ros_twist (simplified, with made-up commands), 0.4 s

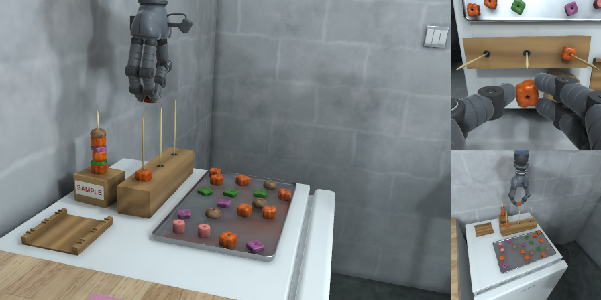R 875 -235 234, 0 -1 -100, 22 98 0, 20, tips 0 -22 177, 15 18 178, -15 23 178. Base. Camera 625 708 419, 8 -95 -31, -99 -11 6

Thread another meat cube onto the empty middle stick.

twist: {linear: {x: -0.020, y: 0.003, z: -0.003}, angular: {x: 0.00, y: 0.00, z: 0.00}}
gripper: {position: 0.005}
thumb: {thumb_x: 0.000, thumb_y: 0.000, thumb_z: 0.000}
index: {index_x: 0.000, index_y: 0.000, index_z: 0.000}
middle: {middle_x: 0.000, middle_y: 0.000, middle_z: 0.000}
cmd_vel: {linear: {x: 0.000, y: 0.000}, angular: {z: 0.000}}
